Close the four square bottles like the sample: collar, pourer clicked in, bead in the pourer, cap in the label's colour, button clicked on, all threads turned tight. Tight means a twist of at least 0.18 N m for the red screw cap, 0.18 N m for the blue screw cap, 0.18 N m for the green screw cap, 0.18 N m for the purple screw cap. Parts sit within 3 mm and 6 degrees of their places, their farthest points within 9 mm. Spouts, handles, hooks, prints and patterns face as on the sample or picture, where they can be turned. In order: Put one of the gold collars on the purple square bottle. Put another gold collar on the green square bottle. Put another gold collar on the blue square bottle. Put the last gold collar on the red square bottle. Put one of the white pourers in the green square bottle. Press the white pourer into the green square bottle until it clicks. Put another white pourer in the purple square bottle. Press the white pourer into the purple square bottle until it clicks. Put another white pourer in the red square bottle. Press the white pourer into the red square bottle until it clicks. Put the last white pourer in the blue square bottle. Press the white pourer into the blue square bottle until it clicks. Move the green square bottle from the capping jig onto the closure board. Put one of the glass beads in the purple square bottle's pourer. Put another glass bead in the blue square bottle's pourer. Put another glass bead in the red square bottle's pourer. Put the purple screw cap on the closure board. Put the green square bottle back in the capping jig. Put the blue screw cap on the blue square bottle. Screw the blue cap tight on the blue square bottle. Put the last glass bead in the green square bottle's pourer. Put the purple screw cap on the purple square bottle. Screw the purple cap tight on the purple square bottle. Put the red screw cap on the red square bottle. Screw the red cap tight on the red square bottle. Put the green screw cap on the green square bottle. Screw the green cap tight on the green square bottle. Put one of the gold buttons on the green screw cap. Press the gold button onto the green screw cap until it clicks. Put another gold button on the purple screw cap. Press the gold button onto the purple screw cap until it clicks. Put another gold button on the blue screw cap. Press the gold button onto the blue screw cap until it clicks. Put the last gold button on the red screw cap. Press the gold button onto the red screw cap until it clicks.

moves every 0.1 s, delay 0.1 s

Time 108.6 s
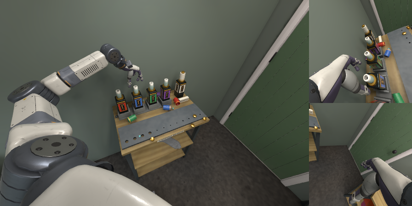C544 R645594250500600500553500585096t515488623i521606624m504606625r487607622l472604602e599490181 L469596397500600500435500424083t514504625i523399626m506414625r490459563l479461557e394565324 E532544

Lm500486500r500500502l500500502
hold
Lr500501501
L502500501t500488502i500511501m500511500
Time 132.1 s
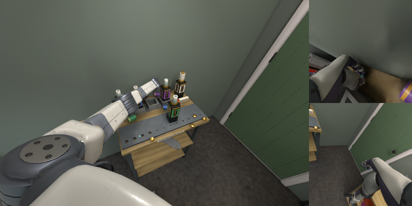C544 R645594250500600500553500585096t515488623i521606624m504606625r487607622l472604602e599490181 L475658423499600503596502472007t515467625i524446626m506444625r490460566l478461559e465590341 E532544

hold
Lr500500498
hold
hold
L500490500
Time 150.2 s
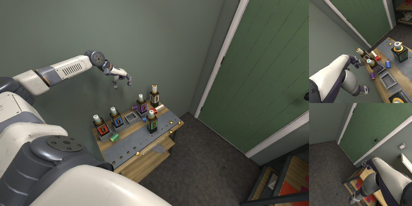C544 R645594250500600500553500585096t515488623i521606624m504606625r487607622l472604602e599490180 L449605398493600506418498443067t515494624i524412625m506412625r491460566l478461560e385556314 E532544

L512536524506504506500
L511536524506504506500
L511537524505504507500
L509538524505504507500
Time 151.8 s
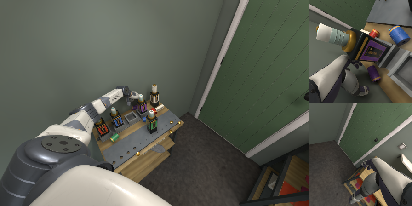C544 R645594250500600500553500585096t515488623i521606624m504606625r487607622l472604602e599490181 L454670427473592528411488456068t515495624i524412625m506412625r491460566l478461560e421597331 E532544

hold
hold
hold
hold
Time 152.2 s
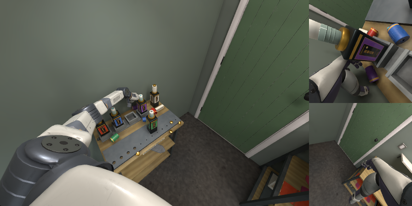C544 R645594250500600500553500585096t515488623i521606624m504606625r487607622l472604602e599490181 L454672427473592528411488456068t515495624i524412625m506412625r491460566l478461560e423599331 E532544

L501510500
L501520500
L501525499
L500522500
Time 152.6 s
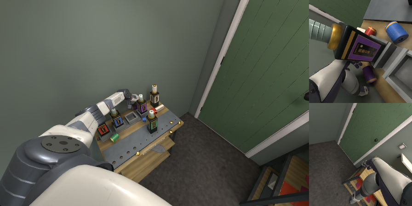C544 R645594250500600500553500585096t515488623i521606624m504606625r487607622l472604602e599490181 L455677427473592528411488456068t515495624i524412625m506412625r491460566l478461560e426600331 E532544

L500516500
L500509500
L500504500
hold
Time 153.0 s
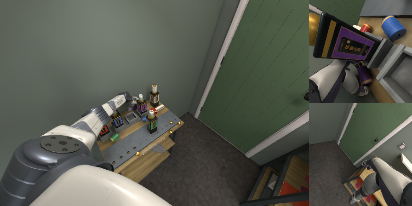C544 R645594250500600500553500585096t515488623i521606624m504606625r487607622l472604602e599490181 L454683426473592528411488456068t515495624i524412625m506412625r491460566l478461560e431603331 E532544

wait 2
Lt500494500i500506500m500505500
hold
Lt500494500i500506500m500505500
Lt500495500i500505500m500505500
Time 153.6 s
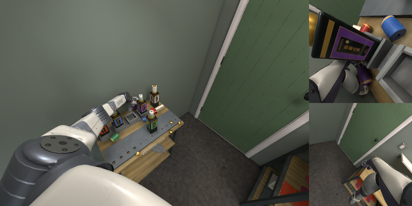C544 R645594250500600500553500585096t515488623i521606624m504606625r487607622l472604602e599490181 L455683426473592528411488456060t515491624i524416625m506415625r491460566l478461560e432603331 E532544

Lt500501500i500505500m500501500
Lt500496500i499502500m500502499
Lt501487499i499504500m500505499r499500498l501500498
Lt502478497i499508499m500509498r500500497
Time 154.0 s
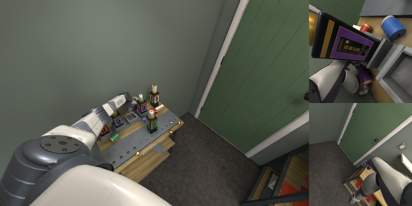C544 R645594250500600500553500585096t515488623i521606624m504606625r487607622l472604602e599490181 L455683426473592528411488456057t515491624i524420625m506418625r491460566l478461560e432603331 E532544

Lt502477497i499510499m500510498r500500497l501500497
Lt501478497i499512499m499512498r500500497
Lt500485498i499514498m499513498r500500497l501500497
Lt499489498i499515497m500514497r500500497
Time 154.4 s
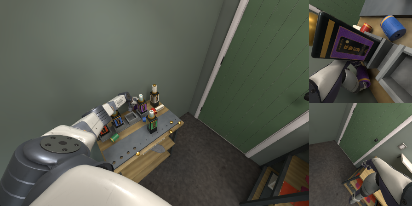C544 R645594250500600500553500585096t515488623i521606624m504606625r487607622l472604602e599490181 L455683426473592528411488456038t516475623i523423625m506422625r490460562l479461556e432603331 E532544

Li499515497r500500497l500500498
L500498500r500500497l500500498
L500490501t500488498i499513498l500499498
L500479500e480490499
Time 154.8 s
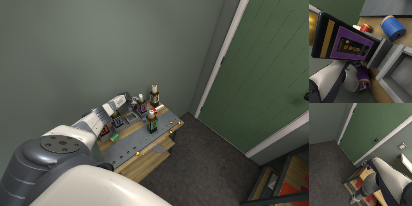C544 R645594250500600500553500585096t515488623i521606624m504606625r487607622l472604602e599490181 L455683426473592528411488456036t515476623i524425625m507424625r491460559l479461554e432603331 E532544

L499465500r499499499l500499499
L499456500
L500451500
R500500500 L501450499r500498499l500499499
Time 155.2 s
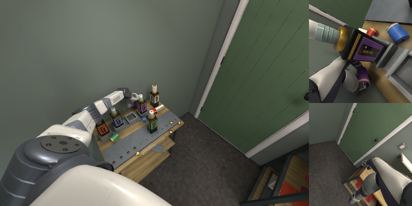C544 R645594250500600500553500585096t515488623i521606624m504606625r487607622l472604602e599490181 L454670427473592528411488456036t515476623i524425626m507424625r490460557l479460552e422597331 E532544

L502450497
L503451495499501499500
L504453490498503498500
L505454486497504497500
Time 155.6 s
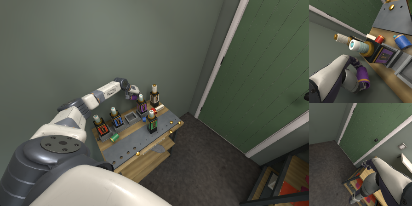C544 R645594250500600500553500585096t515488623i521606624m504606625r487607622l472604602e599490181 L455650425474592528411488456036t515476623i524425626m507424625r490458556l478459551e412589330 E532544

L506457480496504496500
L506459475497504496500
L506464469497504496500
L507468465496505496500
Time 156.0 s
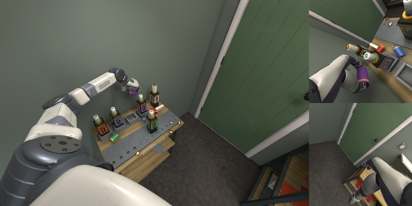C544 R645594250500600500553500585096t515488623i521606624m504606625r487607622l472604602e599490181 L458632417480595526408490462036t515476623i524425626m507424625r490458556l478459551e404582328 E532544

L506476460495505496500
L506482456496505495500
L506491453496506495500
L505499452495506495500
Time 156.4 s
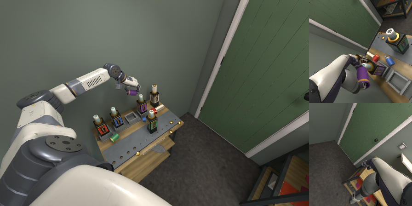C544 R645594250500600500553500585096t515488623i521606624m504606625r487607622l472604602e599490181 L461621401487597522405494468036t515476623i524425626m507424625r490458556l478459551e393572322 E532544

L504508453495506495500
L504515454495506495500
L504521458496505495500
L503526460496505495500
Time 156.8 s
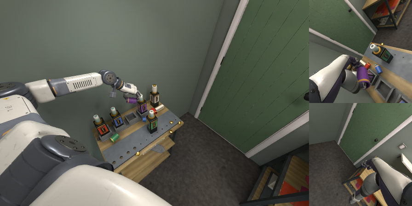C544 R645594250500600500553500585096t515488623i521606624m504606625r487607622l472604602e599490181 L463623381495598517403499477036t515476623i524425626m507424625r490458556l478459551e385558315 E532544

L502530463496506495500
L501534466496506495500
L501538469496506496500
L501540473496505496500
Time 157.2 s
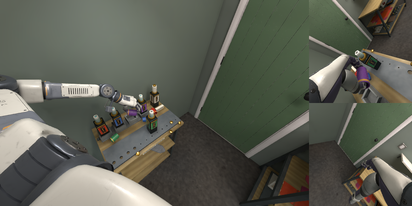C544 R645594250500600500553500585096t515488623i521606624m504606625r487607622l472604602e599490181 L464635365503599512401504485036t515476623i524425626m507424625r490458556l478459551e383551312 E532544

L501542477496505496500
L501544480496505496500
L501547483496505496500
L500547488497504497500
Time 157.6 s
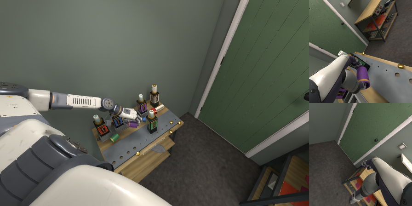C544 R645594250500600500553500585096t515488623i521606624m504606625r487607622l472604602e599490181 L465653355509599506401509492036t515476623i524425626m507424625r490458556l478459551e384559313 E532544

L500547491498504497500
L500543494498503497500e509535501
L500536497498502498500e509530500
L500528500t500489499i499513497r500499499
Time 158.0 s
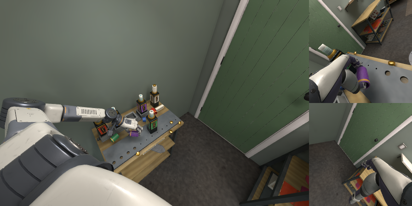C544 R645594250500600500553500585096t515488623i521606624m504606625r487607622l472604602e599490181 L465672350514599501401514497036t515476623i524425626m507424625r490458556l478459551e387574313 E532544

L500519499500501500500
L500511499
L500504500
hold
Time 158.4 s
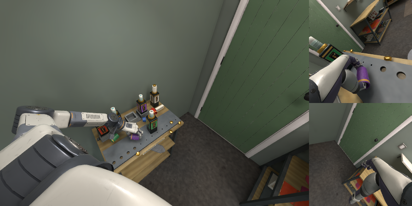C544 R645594250500600500553500585096t515488623i521606624m504606625r487607622l472604602e599490181 L465681350515599500401515498036t514476623i524425626m507424625r490457556l478459551e389582313 E532544

hold
hold
L500500500t500494500i500506499m499506499
L500501500t501500500i500501500m500501500
L499501500t500502500i500498500m500498500
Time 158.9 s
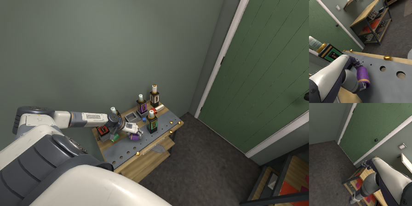C544 R645594250500600500553500585096t515488623i521606624m504606625r487607622l472604602e599490181 L465681350515599500401515498037t514476623i524425626m507423626r490457556l478459551e389583313 E532544

Lt500505501i500496500m500496500
L498500500t500512501i500489499m500490499r500501502l500501501
L498500500t500521501i499485499m500486499r500503503l501503503
L497500500t500522501i499490500m500491500r500502506l500502505
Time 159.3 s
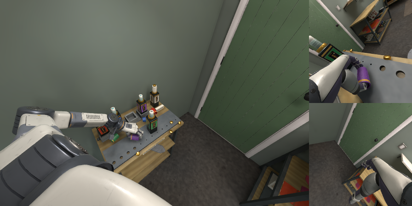C544 R645594250500600500553500585096t515488623i521606624m504606625r487607622l472604602e599490181 L465681350515599500401515498054t515485624i524416625m507415625r490458557l478459552e389583312 E532544

L497500500t500510500r500501504
Lt500501500l500500502
L498500500t500497500i500501500r500500502l501500502
hold
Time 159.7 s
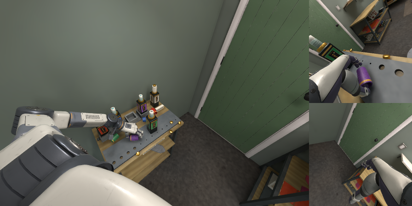C544 R645594250500600500553500585096t515488623i521606624m504606625r487607622l472604602e599490181 L464681350515599500401515498075t515499624i523409626m507409625r490460562l478461556e389582312 E532544

Lr500500502
Lr500500502l500500502
Lr500500502
Lr500500502
L500493500t500488500i500511500m499512500
L500480500
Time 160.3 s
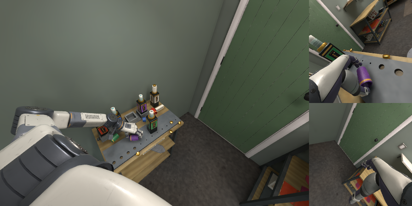C544 R645594250500600500553500585096t515488623i521606624m504606625r487607622l472604602e599490181 L463681350515599500401515498072t515497624i523410626m507409626r490460565l479461559e389582312 E532544

L501463501500499501500t500489500i500511500m500512500
L504448502500497502500t500490500
L509440505500494503500t500497500i500505500m500505500
L514438507499493503500t500498500i500505500m500504500
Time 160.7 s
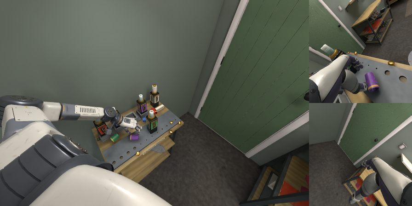C544 R645594250500600500553500585096t515488623i521606624m504606625r487607622l472604602e599490181 L464664351512599501401512495043t515482624i523423626m506423626r490460566l479461559e386571313 E532544

L520442511499492503500i500502500m500502500
L525444515499491504500t501492499i500504499m500504499r500500499l500500499
L531449518498491504500t500497500i500502500m500502500r499500500l500500501
L536453522498491504500t501491498i500505499m500505498r500500499l500500499
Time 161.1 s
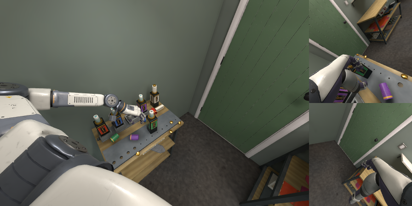C544 R645594250500600500553500585096t515488623i521606624m504606625r487607622l472604602e599490181 L473640356507600501402507484035t515478624i523428625m506428625r490460565l478461559e384558314 E532544

L541462525499491504500t500502500i500499500m500499500r500500501l501500501
L544473528500491504500e532546526
L539488524499493503500
L527504517499496502500
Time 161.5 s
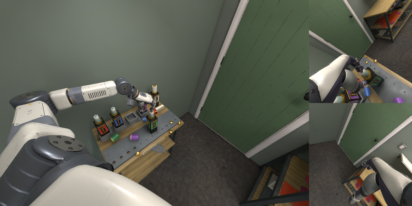C544 R645594250500600500553500585096t515488623i521606624m504606625r487607622l472604602e599490181 L490626366501600501404502472035t515478624i523428625m506428625r490460566l479461560e392572320 E532544

L514512508500498501500
L505508502
hold
hold
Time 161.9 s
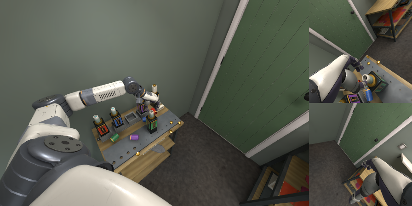C544 R645594250500600500553500585096t515488623i521606624m504606625r487607622l472604602e599490181 L495629370500600500405500469036t515479624i523428625m506428625r490460566l479461560e400580325 E532544

hold
L497510501
L495520501
L495525501
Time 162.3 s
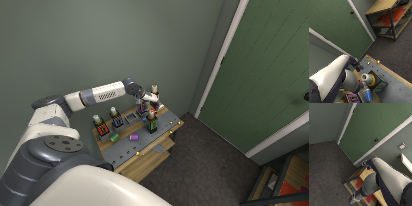C544 R645594250500600500553500585096t515488623i521606624m504606625r487607622l472604602e599490181 L494631370500600500405500469036t515479624i523428625m506428625r490460566l479461560e399581325 E532544

L498522501
L500516500
L501510500
hold
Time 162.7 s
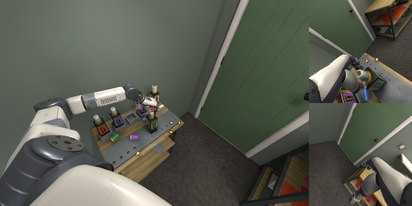C544 R645594250500600500553500585096t515488623i521606624m504606625r487607622l472604602e599490181 L494639370500600500405500469036t515479624i523428625m506428625r490460566l479461560e400583324 E532544

hold
hold
Lt500496500i500504500m500505500
hold
Lt500496500i500504500m500505500
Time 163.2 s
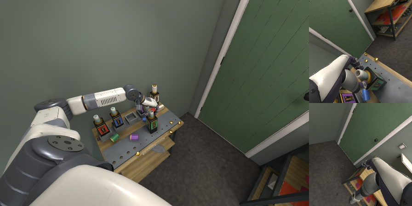C544 R645594250500600500553500585096t515488623i521606624m504606625r487607622l472604602e599490181 L494640370500600500405500469032t515477624i523430625m506430625r490460566l479461560e400584324 E532544

Lt500497500i500504500m500505500
Lt500497500i500504500m500505500
Lt500497500i500504500m500505500
Lt500497500i500504500m500499500
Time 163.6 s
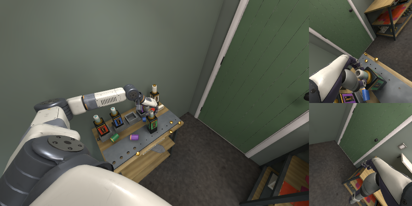C544 R645594250500600500553500585096t515488623i521606624m504606625r487607622l472604602e599490181 L494640370500600500405500469023t515473624i524434625m506436625r490460566l479461560e400584324 E532544

Li500501499m500502499
Lt500490497i499504498m500506497r500500497l500500498
Lt501487496i499506498m500508497l500500497
Lr500500497l501500497
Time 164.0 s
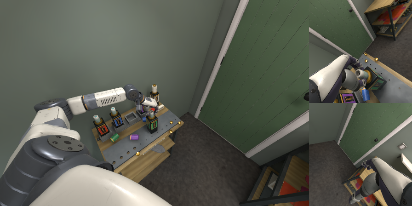C544 R645594250500600500553500585096t515488623i521606624m504606625r487607622l472604602e599490181 L494640370500600500405500469021t516472624i524435625m507436625r490460565l479461559e400584324 E532544

Li499507499r500500497l501499497
Lr500500497
Lt500488497i499508498m499508497r500500497l500500498
Lr500500497l500500498
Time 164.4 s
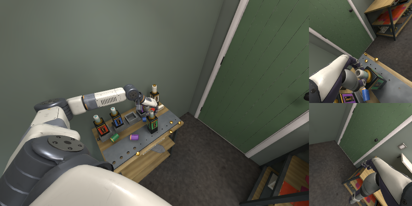C544 R645594250500600500553500585096t515488623i521606624m504606625r487607622l472604602e599490181 L494640370500600500405500469020t516471624i524435625m507436625r490460561l479460555e400584324 E532544

hold
L499498500i499507498m500507498r500499497l500499498
L499492500
L496484503
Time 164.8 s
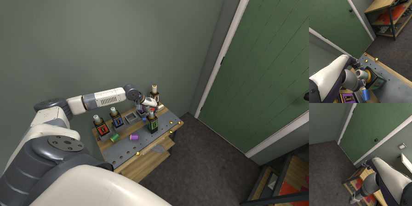C544 R645594250500600500553500585096t515488623i521606624m504606625r487607622l472604602e599490181 L494640370500600500405500469020t515472624i524436625m506437625r490459558l479460552e400583324 E532544

L489475507500499500500t501485496r499499499l500499499
L481471511t501483495i498508498m500509497
L474475515500498500500t501482494i498509497m499509496r500499499l500499499
L469482517500498500500t501481494i498510497m499511496r500498499
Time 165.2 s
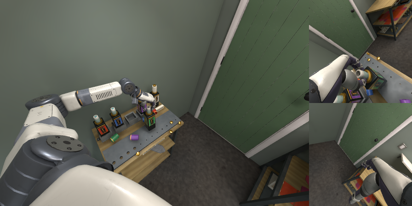C544 R645594250500600500553500585096t515488623i521606624m504606625r487607622l472604602e599490180 L488631373500600500405500468020t515471624i524436625m507437626r490458557l478459551e397579323 E532544

L467486519500498500500
L467487519500498500500
L467489519500497500500
L467490519500497500500
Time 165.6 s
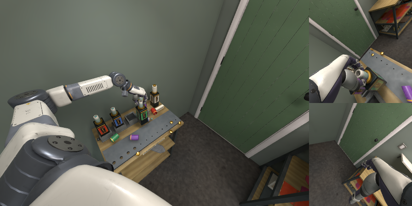C544 R645594250500600500553500585096t515488623i521606624m504606625r487607622l472604602e599490180 L474626381500600500406500465019t515471624i523436625m506438626r490457556l478458551e392571320 E532544

L467491519500498500500
L466492519500498500500
L466494519500498500500
L468498517500498500500
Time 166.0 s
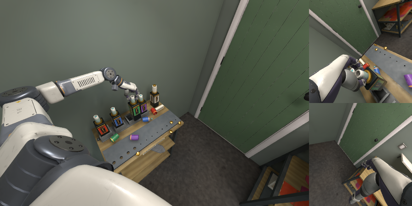C544 R645594250500600500553500585096t515488623i521606624m504606625r487607622l472604602e599490180 L461623389500600500407500462019t515471624i523436625m506438626r490457556l478458551e389566318 E532544

L472503515500498501500
L481507510
L492509505
L498507501
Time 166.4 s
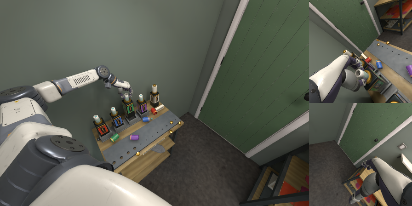C544 R645594250500600500553500585096t515488623i521606624m504606625r487607622l472604602e599490180 L451625395500600500408499460019t515471624i523436625m506438626r490457556l478458551e388565317 E532544

hold
hold
hold
L500498499
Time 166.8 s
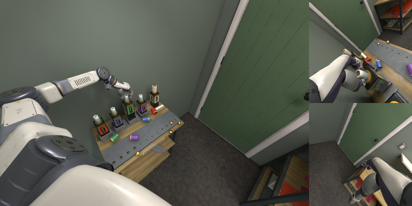C544 R645594250500600500553500585096t515488623i521606624m504606625r487607622l472604602e599490181 L450627395499600500408499460019t515471624i523436625m506438626r490457556l478458551e388566318 E532544

hold
L501498499
hold
hold
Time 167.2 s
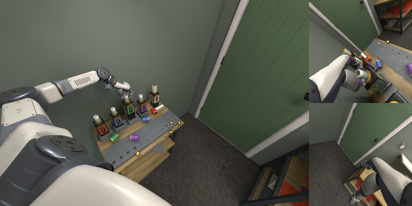C544 R645594250500600500553500585096t515488623i521606624m504606625r487607622l472604602e599490180 L450627395499600500408499460019t515471624i523436625m506438626r490457556l478458551e388566317 E532544

hold
L500500498502502498500
L499503498503504497500
L499504498
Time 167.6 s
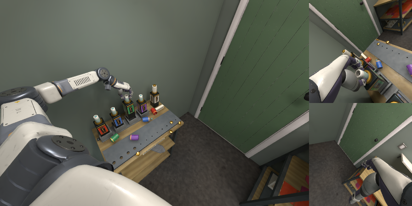C544 R645594250500600500553500585096t515488623i521606624m504606625r487607622l472604602e599490180 L450627394501600501408501462019t515471624i523436625m506438626r490457556l478458551e388566317 E532544

L500503499
hold
hold
hold
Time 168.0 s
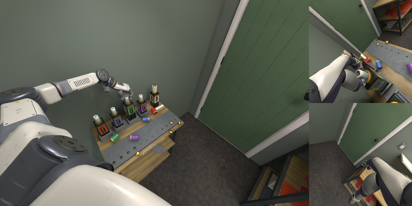C544 R645594250500600500553500585096t515488623i521606624m504606625r487607622l472604602e599490180 L450629394502600502407503464019t515471624i523436625m506438626r490457556l478458551e388566317 E532544

L500500499
L500502499501500501500
L500504499
L500505499
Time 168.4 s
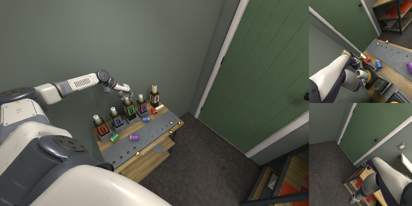C544 R645594250500600500553500585096t515488623i521606624m504606625r487607622l472604602e599490181 L450630394501600503407502464019t515471624i523436625m506438626r490457556l478458551e388566317 E532544

L500506499501501500500
L500504500
L500500500
hold
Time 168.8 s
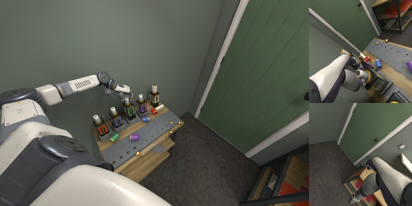C544 R645594250500600500553500585096t515488623i521606624m504606625r487607622l472604602e599490180 L450632394501600504407503464019t515471624i523436625m506438626r490457556l478458551e388567317 E532544

L500498499
Lt500481494i499510497m500511495
hold
L500500500
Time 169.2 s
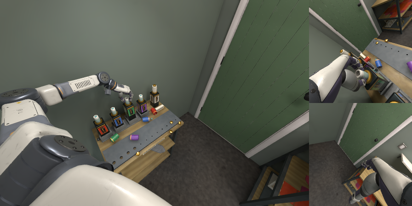C544 R645594250500600500553500585096t515488623i521606624m504606625r487607622l472604602e599490181 L450632394501600504407503464019t515471624i523436625m506438626r490457556l478458551e388567317 E532544

L500505500
L500510499
L500512499
L501513499
